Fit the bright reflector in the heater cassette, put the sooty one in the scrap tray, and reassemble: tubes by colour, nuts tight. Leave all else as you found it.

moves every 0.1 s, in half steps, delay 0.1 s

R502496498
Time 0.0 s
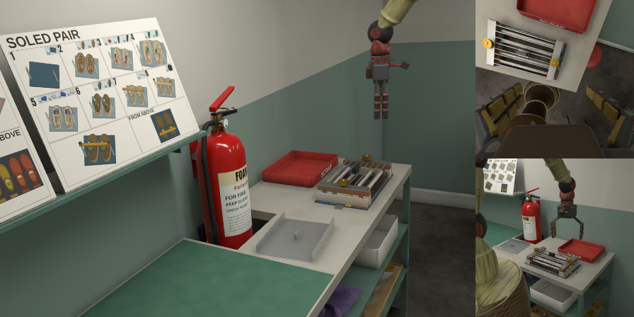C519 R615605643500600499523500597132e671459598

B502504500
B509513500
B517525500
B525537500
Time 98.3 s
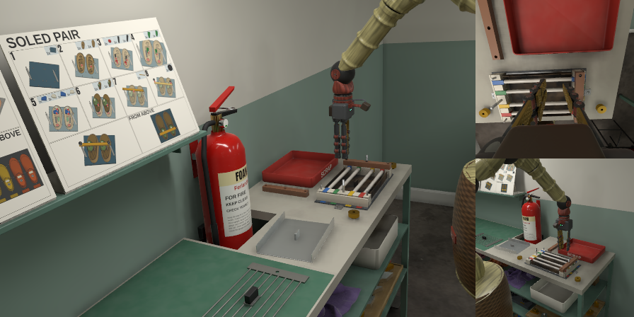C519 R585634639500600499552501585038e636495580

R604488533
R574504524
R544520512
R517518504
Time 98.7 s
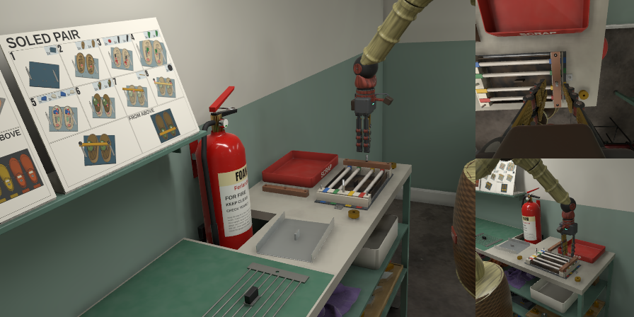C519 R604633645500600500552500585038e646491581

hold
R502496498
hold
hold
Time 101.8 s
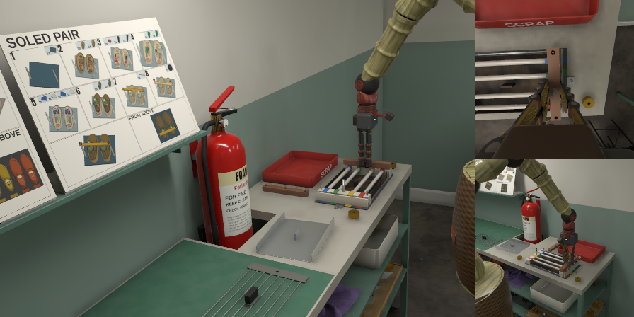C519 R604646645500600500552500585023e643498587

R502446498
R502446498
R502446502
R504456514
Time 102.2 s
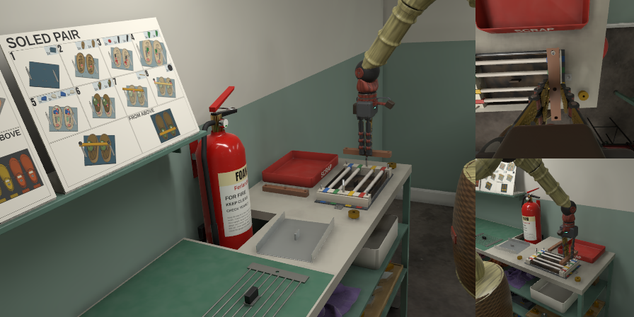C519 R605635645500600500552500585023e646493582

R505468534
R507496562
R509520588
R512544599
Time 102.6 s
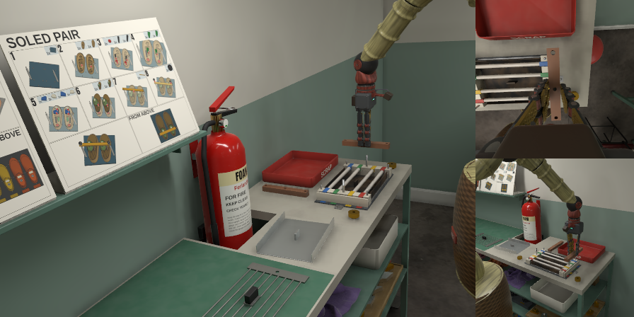C519 R605631654500600499552501585023e647493585

R510552600
R510564579
R508572555
R506566527
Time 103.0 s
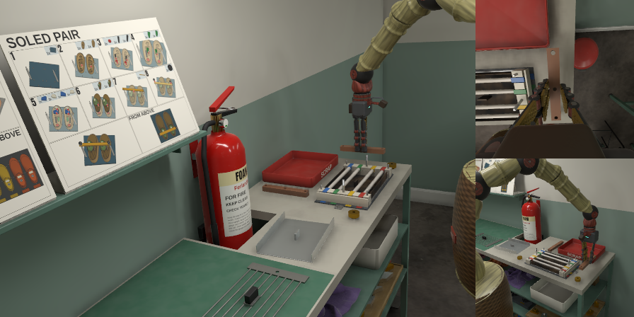C519 R607644673500600498552501585023e644505600

R503552508
R499538496
R499526496
R500512498
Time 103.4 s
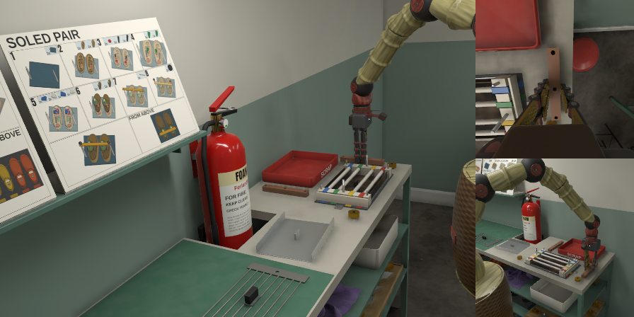C519 R607656675500600500552500585023e642513606

hold
hold
R502496498
hold
hold
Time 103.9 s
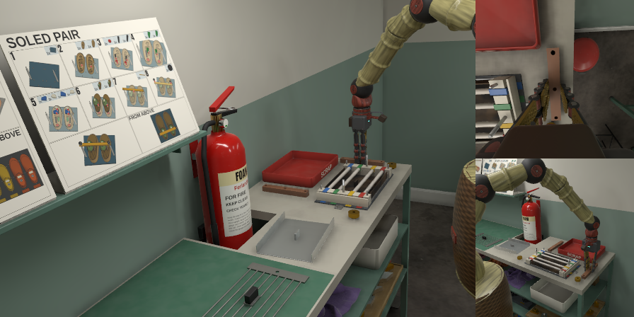C519 R607656676500600500552500585023e642515607

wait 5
R502496498500500500514
hold
hold
hold
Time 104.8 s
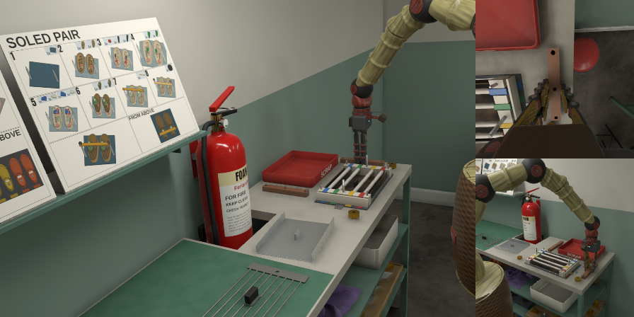C519 R608656676500600500552500585024e642514607

hold
hold
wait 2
R502478498
R499460496500500500481
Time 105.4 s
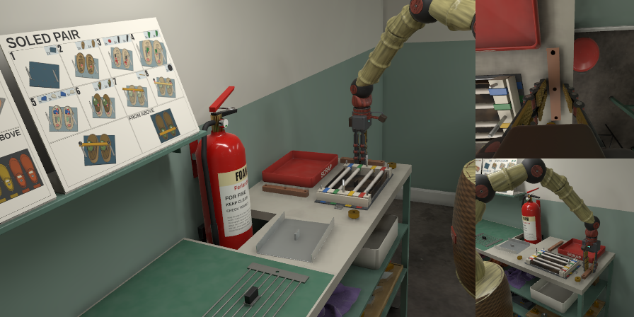C519 R608656676500600500552500585037e642514607

R497434492502496500500
R493424481502488500500
R478418457506468499500
R463428427510446497500
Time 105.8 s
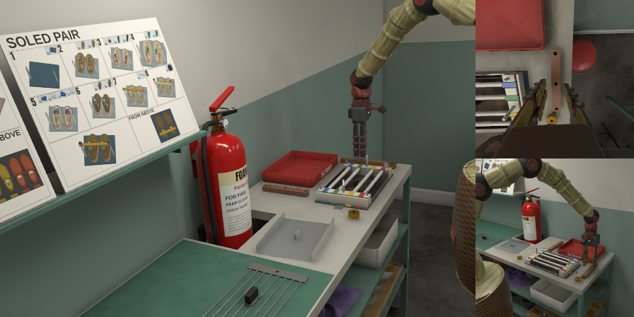C519 R607645674500600501549499587037e643507602

R450450408513426494500
R446474405516416496500
R448496405516410500500
R448504408517408504500
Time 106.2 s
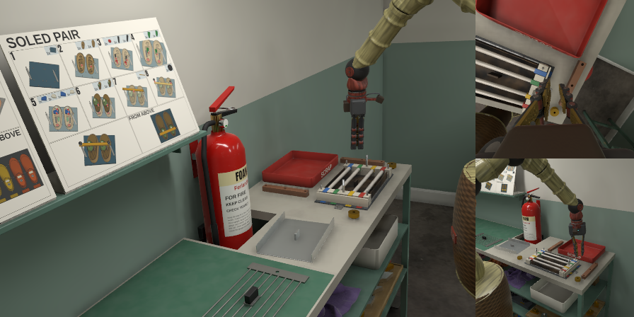C519 R597635658500599510503490599018e642496586

R448506407515408506500
R446508405515410508500
R445520403514416510500
R448532408510424511500
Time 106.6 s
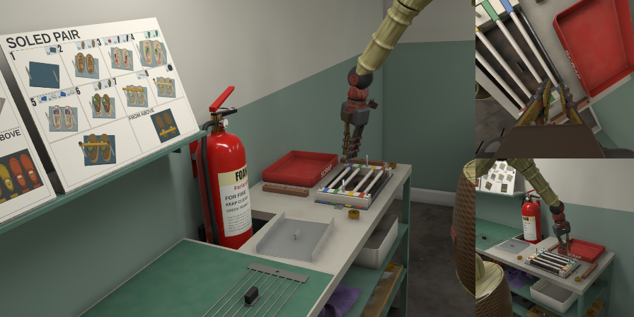C519 R586637639487598518443478579018e642491574

R464542434505448507500
R481540464501474506500
R494526487499492504500
hold
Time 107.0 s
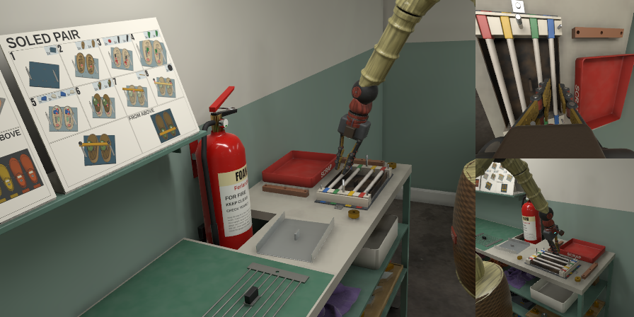C519 R578645625476596516419471550018e639494571

hold
R502494500500500500500
hold
hold
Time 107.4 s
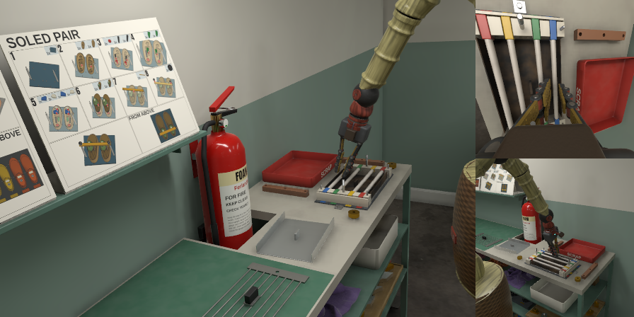C519 R578646625475596515418471550018e639495571

R496512501
R494524503
R494526503
R496518503
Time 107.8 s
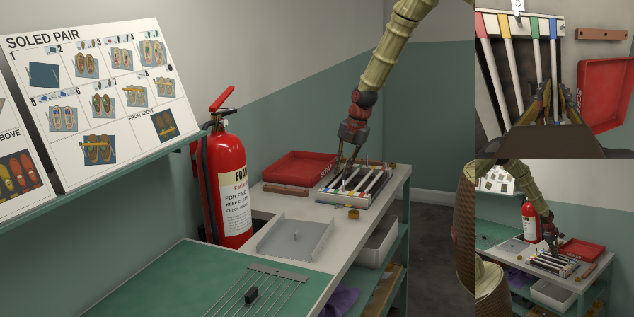C519 R577649625475596515418471550018e637496573

R500508500
hold
R502498498
R502498498500500500488
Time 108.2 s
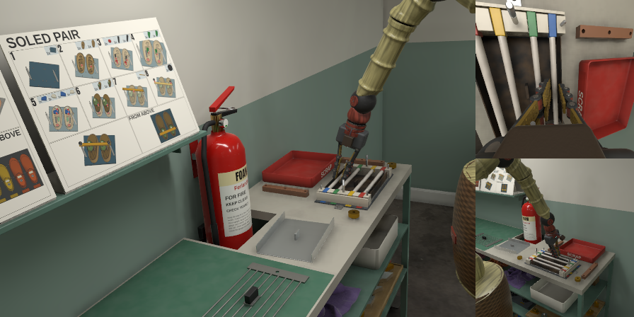C519 R576652626475596515418471550019e636498574

hold
hold
hold
hold
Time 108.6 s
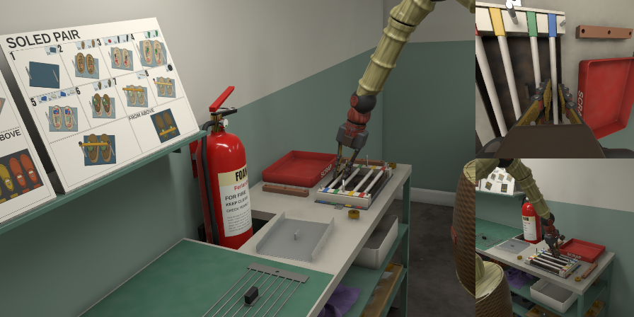C519 R576652626475596515418471550014e636499574

hold
hold
hold
hold
